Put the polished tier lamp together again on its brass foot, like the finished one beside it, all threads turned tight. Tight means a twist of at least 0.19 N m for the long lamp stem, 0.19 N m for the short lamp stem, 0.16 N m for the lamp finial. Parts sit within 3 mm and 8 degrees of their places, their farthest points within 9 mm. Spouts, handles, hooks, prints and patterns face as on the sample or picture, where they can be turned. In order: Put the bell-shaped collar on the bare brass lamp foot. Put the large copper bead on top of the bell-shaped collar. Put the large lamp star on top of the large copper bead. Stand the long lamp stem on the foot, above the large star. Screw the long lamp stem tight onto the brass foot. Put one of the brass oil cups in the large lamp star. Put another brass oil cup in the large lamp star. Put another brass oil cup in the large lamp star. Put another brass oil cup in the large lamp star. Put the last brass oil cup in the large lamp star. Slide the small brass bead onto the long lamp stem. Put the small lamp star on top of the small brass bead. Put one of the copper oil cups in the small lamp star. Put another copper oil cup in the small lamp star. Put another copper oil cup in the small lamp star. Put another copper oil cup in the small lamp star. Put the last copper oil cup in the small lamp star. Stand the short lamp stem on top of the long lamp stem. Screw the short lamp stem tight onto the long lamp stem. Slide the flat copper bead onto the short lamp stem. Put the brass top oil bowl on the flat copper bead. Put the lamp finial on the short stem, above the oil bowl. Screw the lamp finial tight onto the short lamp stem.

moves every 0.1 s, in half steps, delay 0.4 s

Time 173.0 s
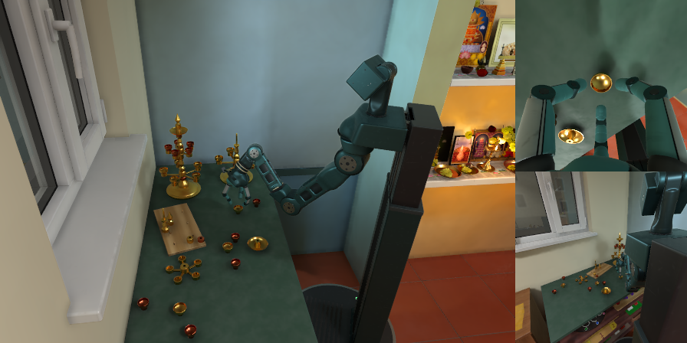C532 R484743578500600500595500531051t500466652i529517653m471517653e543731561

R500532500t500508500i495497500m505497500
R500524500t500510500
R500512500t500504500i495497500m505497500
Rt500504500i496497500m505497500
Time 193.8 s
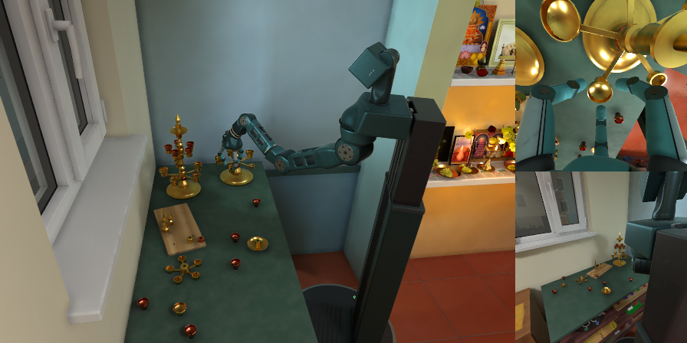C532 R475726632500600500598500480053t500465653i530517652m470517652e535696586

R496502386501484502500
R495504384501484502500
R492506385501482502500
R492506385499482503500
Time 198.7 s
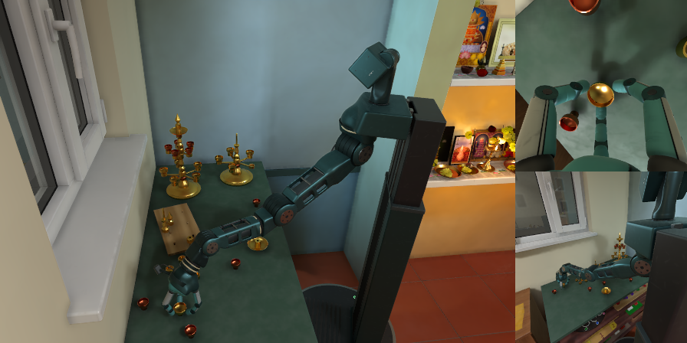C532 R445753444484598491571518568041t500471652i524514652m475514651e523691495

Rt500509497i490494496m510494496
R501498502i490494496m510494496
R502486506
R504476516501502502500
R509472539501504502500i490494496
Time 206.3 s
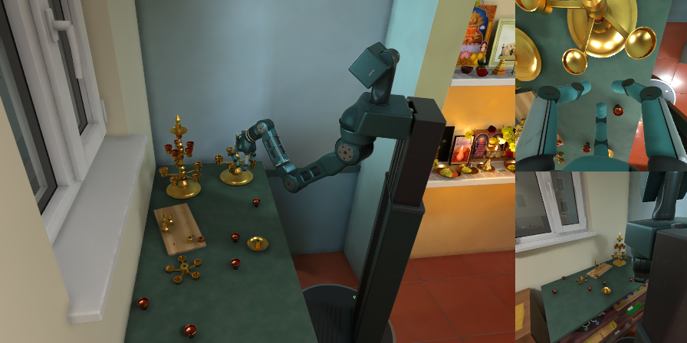C532 R487723619488599509594514469037t500473652i523513652m477513652e545714577

R450510404496470495500
R450512404497468497500
R450514404499468496500
R450514404499468496500
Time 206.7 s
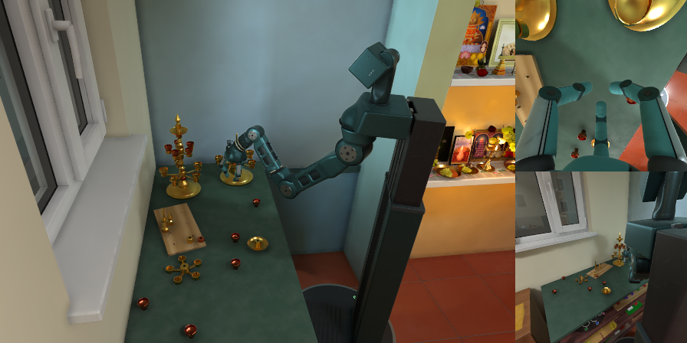C532 R476725599490599505599511491033t500474652i521512652m479512651e540715568

R450512404499470496500
R450514404499470496500
R451516403499470496500
R451516403499472498500
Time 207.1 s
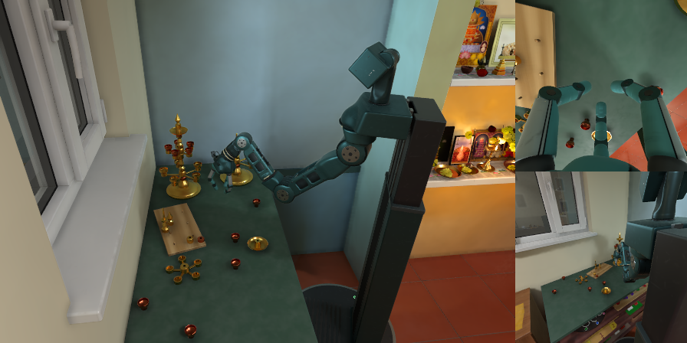C532 R466728578493600502599507514036t500474652i523513653m477513652e535714560

R451516403499472498500
R450516404499472496500
R450518406500472496500
R453520413501476497500
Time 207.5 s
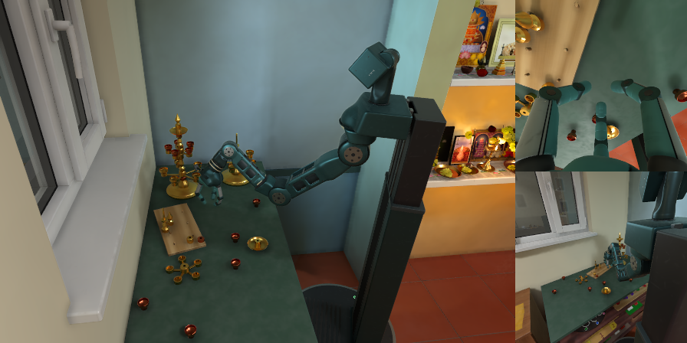C532 R456731558496600500594504535036t500474652i523513653m477513652e529712551

R459520422499478498500
R470522439499484498500
R480526459500490500500
R490528480500494500500
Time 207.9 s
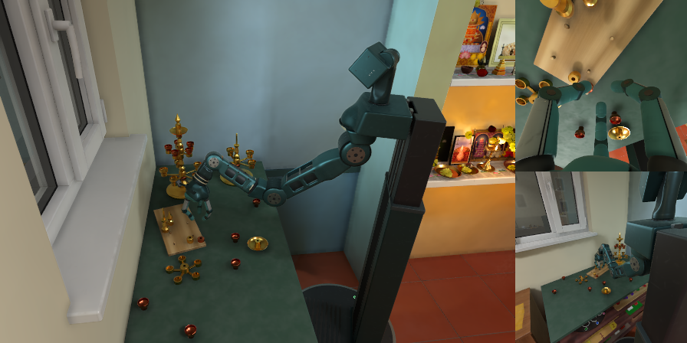C532 R446735537499600500585501553036t500474652i523513653m477513652e522706542

R498522494
R501514502
R501506502
hold
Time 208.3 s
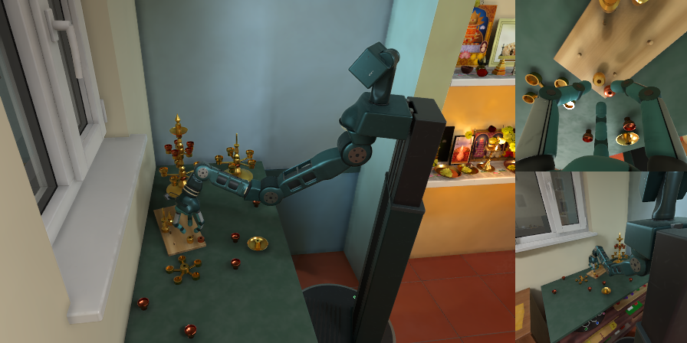C532 R440740526500600500579499562036t500474652i523513653m477513652e517700536

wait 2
R500514500
R500528500
R500536500
R500536500t500503500i497498500m502499500
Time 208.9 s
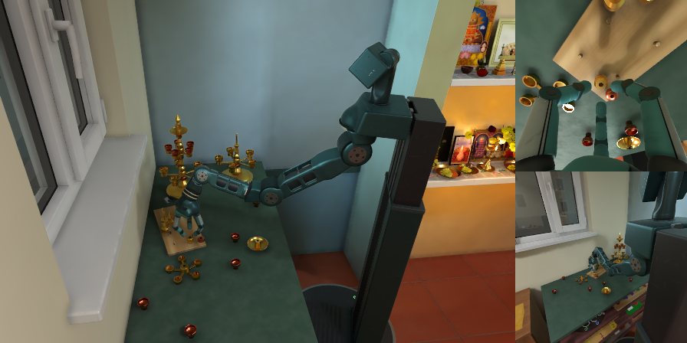C532 R440743526500600500578500562036t500474652i523513653m477513652e517701536

R500532500t500508500i495497500m507496500
R500524500m509495500
R500514500i495497500m504497500
Rt500499500i495497500m504498500
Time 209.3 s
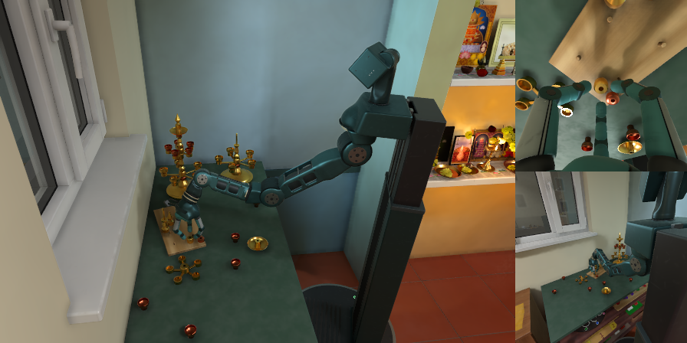C532 R440747526500600500578500562036t500474652i523513653m477513652e518702536

Rt500503499i496498498m504498498
Rt500508497i491495495m510494495
Rt500514494i486492491m516491491
Rt500512495i486492493m514492493
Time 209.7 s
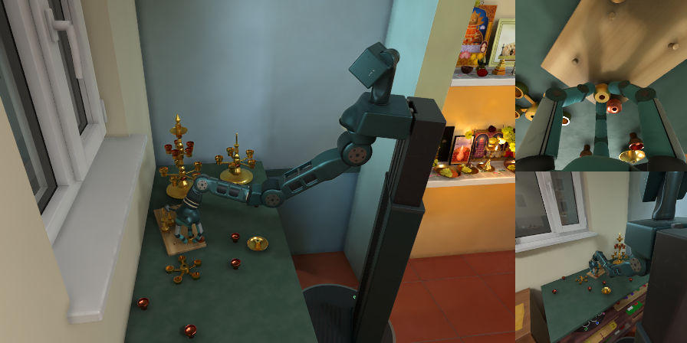C532 R440752526500600500578500562024t500481653i518511653m483510653e519703536

Rt500509496i489494494m511493494
hold
hold
hold
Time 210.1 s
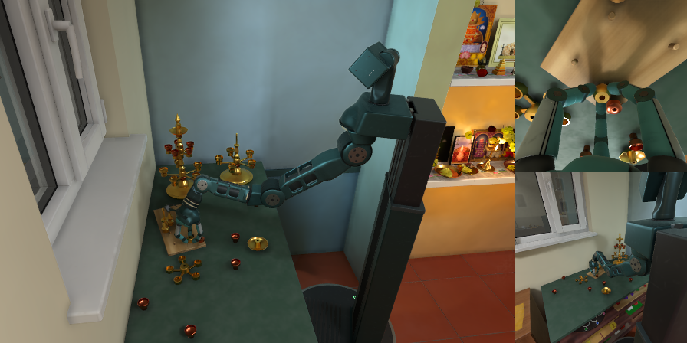C532 R440753526500600500578500562021t500482652i517510652m484509652e519703536

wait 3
R499486498
R501470502
R504458516499504503500
R511456534500508500500
R518452557500512500500t500510496i487493494m513492494
R523448575500514500500t500511495i486492493m514491492
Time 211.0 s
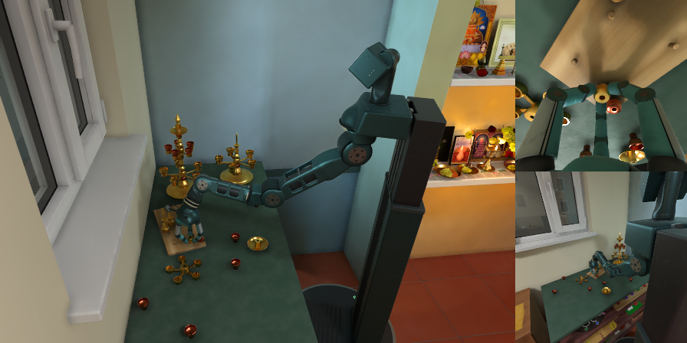C532 R440752525501600500578500562021t500482652i517510652m484509652e519703536

R528448588500516500500t500512494i484491492m516491491
R529446592499518498500
R530448593499520498500
R528448594502520499500
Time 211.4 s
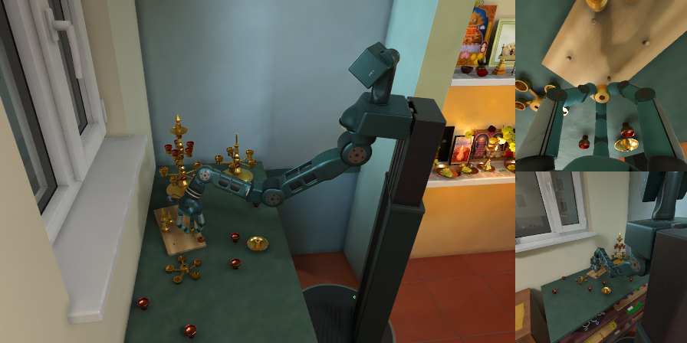C532 R442743532500600500581500558021t500482652i517510652m484509652e520704539

R531450595502520499500
R531450595500520500500
R531450595499520498500
R528450594501520497500
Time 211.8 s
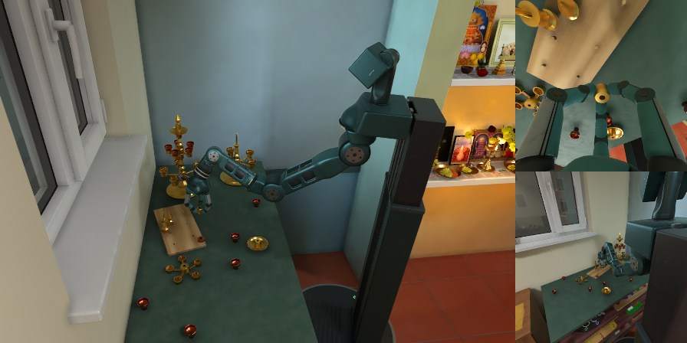C532 R447732551500600499588501547020t500482652i517510652m484509652e521704548

R528450594502520499500
R530452593500520500500
R531452595500520500500
R531452597500520500500
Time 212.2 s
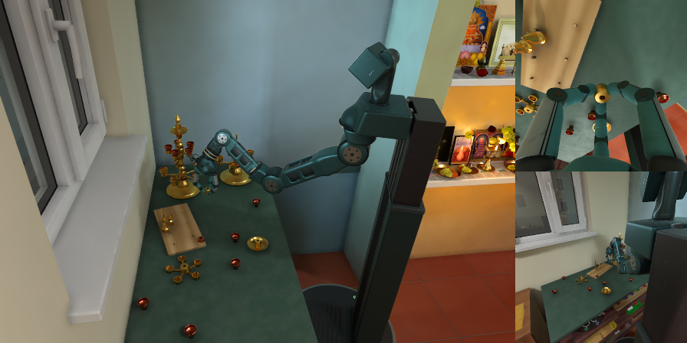C532 R454721571500600499594501534020t500482652i517510652m484509652e522701559

R531452597500520500500
R531452595502520499500
R530452593502518499500
R531454595500518500500
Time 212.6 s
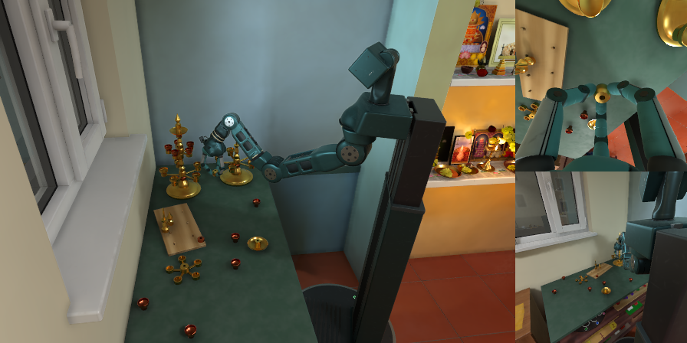C532 R460711591500600499598500519020t500482652i517510652m484509652e523695570

R530454598500518500500
R530454598502518499500
R531456595502518499500
R531458595501518502500
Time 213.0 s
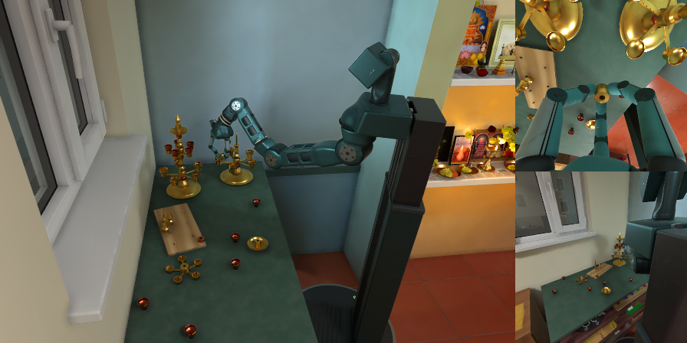C532 R466701611500600500600500505020t500482652i517510652m484509652e525686582

R529460592501516502500
R528466583502514499500
R522480567502512499500
R514496548503508501500
